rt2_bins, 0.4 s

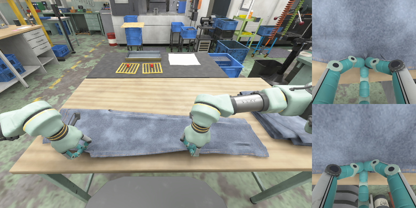R 380 -150 26, 0 0 -100, -49 -87 0, 0, tips 0 -8 143, 7 2 143, -8 3 143. L 373 313 35, 16 -1 -99, 42 -90 8, 1, tips 0 11 143, 7 -3 142, -6 -3 142. Base. Head 0 41. Camera 109 1 519, 75 0 -66, 0 -100 0

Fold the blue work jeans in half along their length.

0 127 127 128 128 128 128 231 128 128 128 128 128 128 128 128 128 127 128 128 128 126 128 233 128 128 128 128 128 128 128 128 128 128 128 128 128 128
